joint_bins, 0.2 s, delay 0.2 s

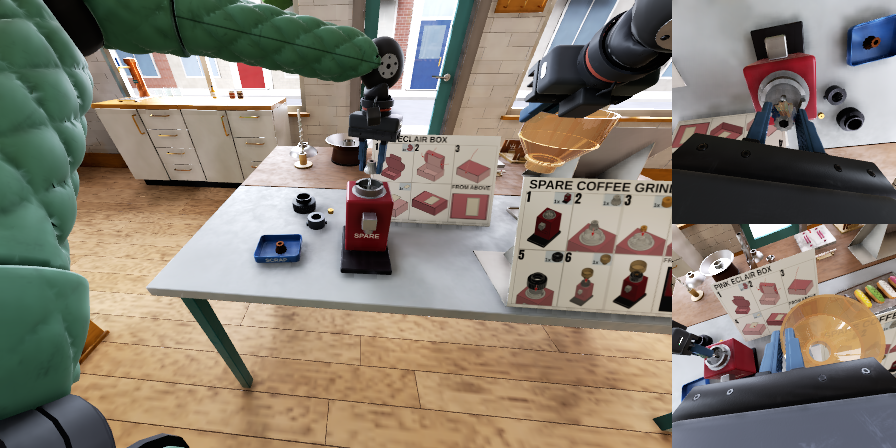R joints 93 54 -52 135 -114 103 67, 627 -217 399, 80 3 -60, 3 -100 0, 7. L joints 128 31 -113 108 120 -80 54, 689 51 256, 0 0 -100, 22 98 0, 34. Torso joints 505. Camera 147 17 479, 78 18 -60, 22 -98 0

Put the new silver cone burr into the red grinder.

128 128 128 128 128 128 128 0 126 128 124 131 124 136 131 0 128
